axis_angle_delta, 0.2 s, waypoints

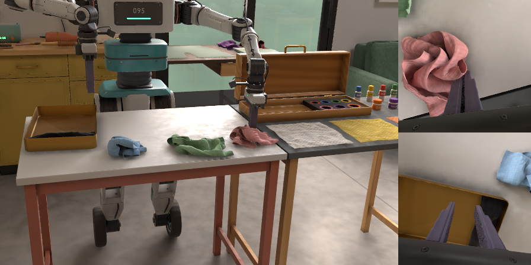R 450 -226 181, 1 0 -100, 100 1 1, 40. L 592 359 14, 0 1 -100, -99 14 0, 2. Base. Camera 2111 -300 618, -90 27 -35, 27 96 3

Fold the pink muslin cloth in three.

right position: 0.0 0.0 0.0; gripper: 4.0
left position: -0.1 0.0 -0.3; rotation: 0.43 0.89 -0.14 0.1; gripper: 0.0
base: 0.0 0.0 0.0
